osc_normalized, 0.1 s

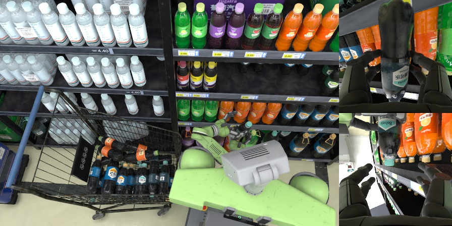R 498 47 960, 60 -75 -29, 79 60 8, 101, tips 18 -59 147, 18 59 147, -18 59 147, -18 -59 147. L 527 15 813, 99 -7 -13, 10 97 21, 56, tips 18 35 146, 18 -37 146, -18 -36 146, -18 35 146. Base. Camera -257 151 2432, 44 17 -88, 27 -96 -5

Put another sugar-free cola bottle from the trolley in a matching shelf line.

[-0.009, 0.004, -0.055, -0.032, -0.044, -0.034, -0.61, 0.000, 0.000, 0.000, 0.000, 0.000, 0.000, 0.000, 0.000, 0.000, 0.000, 0.000, 0.000, 0.006, -0.013, 0.008, -0.010, 0.008, -0.014, 0.34, 0.000, 0.000, 0.000, 0.000, 0.000, 0.000, 0.000, 0.000, 0.000, 0.000, 0.000, 0.000, 0.000, 0.000, 0.000]
